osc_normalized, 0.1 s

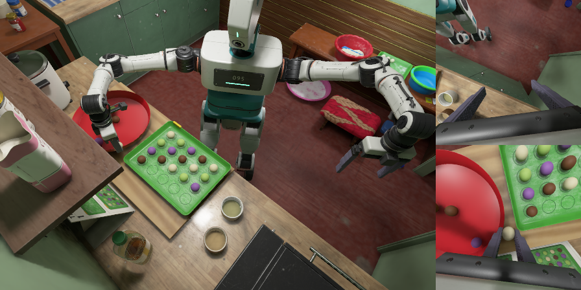R 430 -466 113, 0 0 -100, 82 58 0, 33. L 499 441 271, 0 0 -100, 0 100 0, 128. Base. Camera 918 -14 989, -53 -4 -85, -12 99 4

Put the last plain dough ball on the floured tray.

[0.052, 0.133, 0.000, -0.011, 0.002, 0.012, 0.50, 0.000, 0.000, 0.000, 0.000, 0.000, 0.000, -1.00, 0.000, 0.000, 0.000]
